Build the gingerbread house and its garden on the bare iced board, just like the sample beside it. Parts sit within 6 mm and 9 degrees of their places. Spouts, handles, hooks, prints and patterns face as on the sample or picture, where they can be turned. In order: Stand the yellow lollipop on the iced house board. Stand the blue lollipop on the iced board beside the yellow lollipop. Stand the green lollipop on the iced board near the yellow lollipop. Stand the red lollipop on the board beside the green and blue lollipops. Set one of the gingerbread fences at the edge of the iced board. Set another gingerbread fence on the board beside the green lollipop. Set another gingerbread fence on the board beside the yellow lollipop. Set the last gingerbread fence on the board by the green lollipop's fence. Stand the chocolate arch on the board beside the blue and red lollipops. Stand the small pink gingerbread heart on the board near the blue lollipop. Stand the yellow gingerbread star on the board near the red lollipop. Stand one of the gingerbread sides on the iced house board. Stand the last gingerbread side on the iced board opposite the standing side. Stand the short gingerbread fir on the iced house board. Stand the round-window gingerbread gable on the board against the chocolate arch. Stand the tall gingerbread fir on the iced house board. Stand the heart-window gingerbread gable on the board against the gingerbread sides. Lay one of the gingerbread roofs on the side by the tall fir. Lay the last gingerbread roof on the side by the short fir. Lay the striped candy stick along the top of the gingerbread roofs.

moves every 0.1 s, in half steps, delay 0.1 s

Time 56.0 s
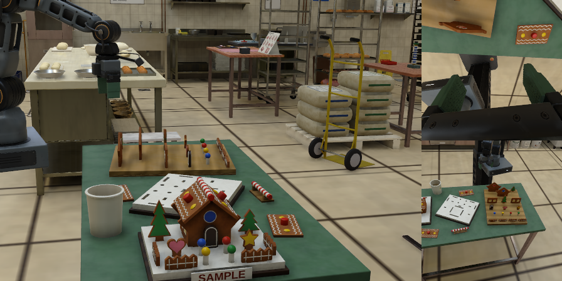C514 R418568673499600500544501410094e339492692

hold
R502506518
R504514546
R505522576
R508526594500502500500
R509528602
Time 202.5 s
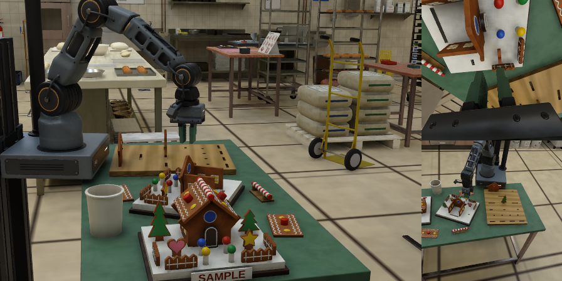C514 R481597643500600499402500522018e414502666

R488504612500488500500
R482504610500488500500
R480504610503488501500
R477504609503488501500
R473504610502488499500
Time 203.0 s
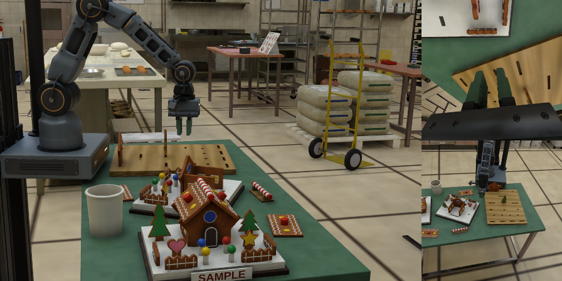C514 R477598672500600500401500511018e409498677

R469504608500486500500
R465504605500486500500
R462504605501488502500
R461504603503488501500
R458504603503488501500
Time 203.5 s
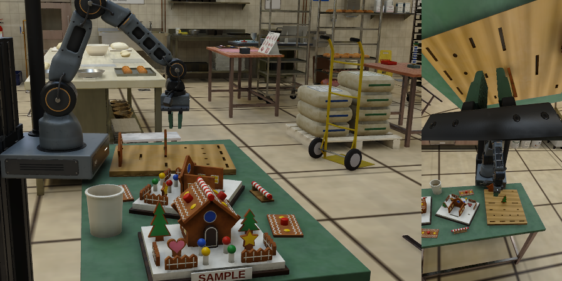C514 R468599700500600499400500500018e404496685

R458506598501488502500
R464514579500490500500
R475522556502494499500
R486518529
hold
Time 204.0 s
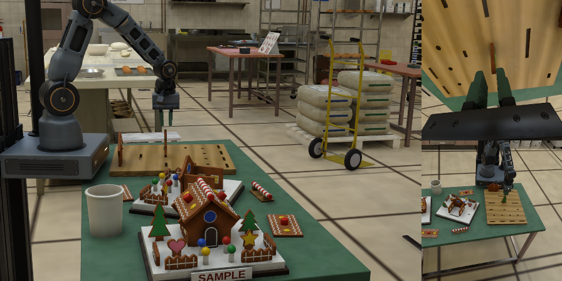C514 R459602720500600500400500491018e402496692

hold
hold
hold
R500516500500498500495
R500534500
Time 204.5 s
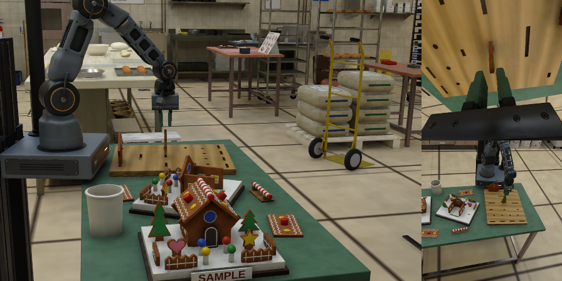C514 R459603721500600500400500491018e402496692

R502552499
R502556499
R500544500500498500496
R500526500
R500510500500500500497
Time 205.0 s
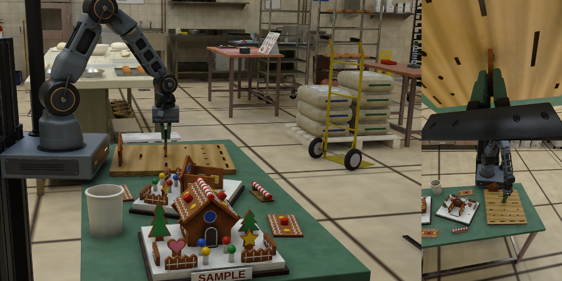C514 R459614721500600500401500490009e409500696

hold
hold
hold
R500474500
R502448496
R515442473500504500500
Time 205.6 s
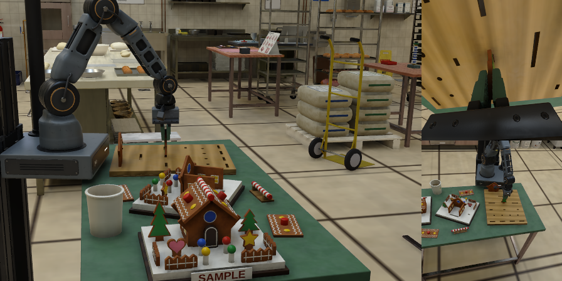C514 R459613721499600500401499490007e409499696

R531456446500508500500
R546478421500512500500
R550492406500514500500
R555500398500516500500
R556502397500516500500
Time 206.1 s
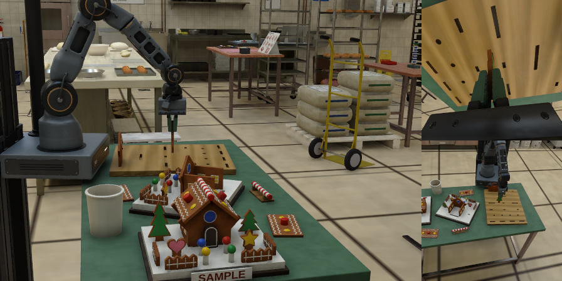C514 R467604706500600500400500498007e407497688

R556504400497514499500
R556504400497514499500
R557502399499514498500
R556502397500516500500
R556502397498516501500
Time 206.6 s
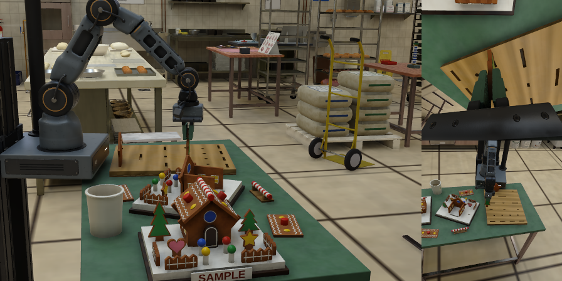C514 R482605679500600500401500511007e416501680

R557502399497516499500
R556502400499514498500
R552506402499514498500
R543514421500512500500
R533522444500508500500
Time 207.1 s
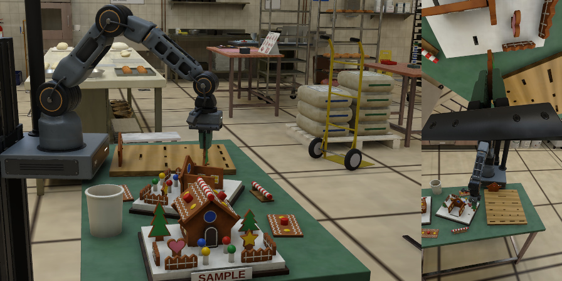C514 R496605653500600500403500525007e426510669

R517516472
R506506491497502499500
R500500500
hold
hold
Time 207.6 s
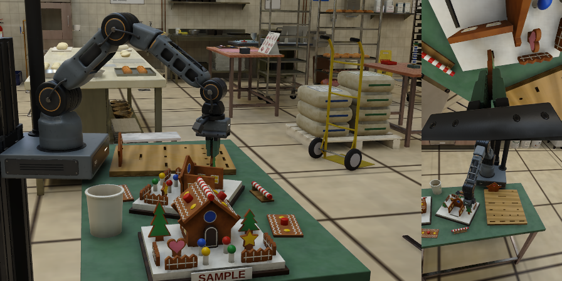C514 R501608645500600500404500529007e431514665

R500502500
R501506502
R500510500
R500510500
R498514501
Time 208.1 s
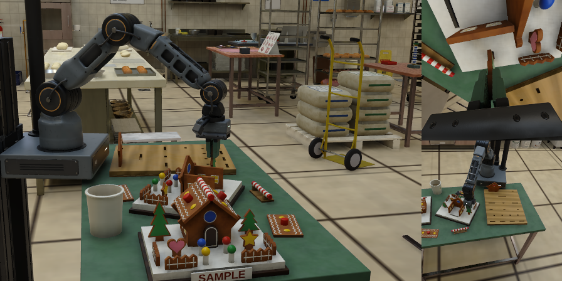C514 R501610645500600499404500529007e431515665

R498518501
R500520500
R500516500
R500510500
hold
